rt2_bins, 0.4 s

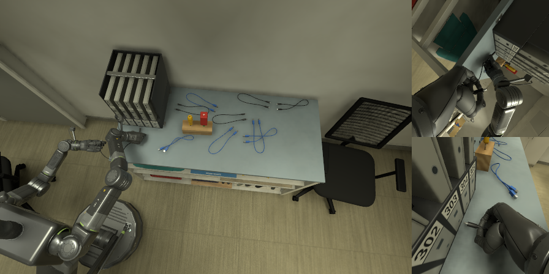R 707 -147 1, 43 19 -88, 15 -98 -14, 0, tips 18 36 106, 19 51 108, 6 46 63, -10 42 56, -22 42 51. L 550 1 101, 13 -86 49, -42 40 82, 0, tips 15 -35 106, 19 -55 107, 7 -45 63, -10 -43 56, -22 -42 51. Base. Camera 336 -721 1354, 34 11 -93, 32 -95 1

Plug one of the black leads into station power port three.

0 129 127 128 128 128 128 254 128 128 128 128 128 128 128 128 128 128 128 128 128 128 128 128 127 128 128 128 128 254 128 128 128 128 128 128 128 128 128 128 128 128 128 128 128 128 128 128
